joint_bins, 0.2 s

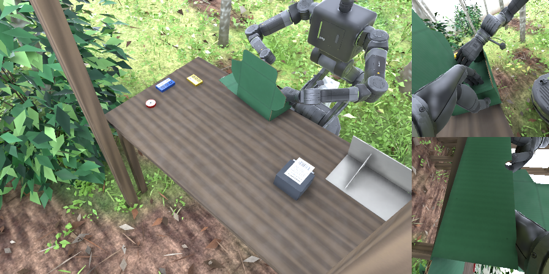R joints 62 35 -64 106 10 -49 -3, 627 -86 836, 79 -23 -57, 39 90 18, 0, tips 11 45 121, 20 57 125, 5 56 125, -13 55 123, -31 55 110. L joints 88 35 -76 68 126 -74 -54, 551 109 860, -23 -23 -95, -13 97 -21, 41, tips 19 -19 124, 21 -72 124, 4 -79 124, -12 -84 121, -28 -80 109. Torso joints 186. Base. Camera 1556 706 1898, -40 -50 -77, -78 63 -1

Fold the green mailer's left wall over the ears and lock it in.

128 128 128 128 128 128 128 0 128 128 128 128 128 128 128 128 128 128 128 128 128 128 128 129 114 127 102 130 106 110 73 127 131 129 128 126 128 128 127 129 128 129 128 128 128 128 128 128 128 128
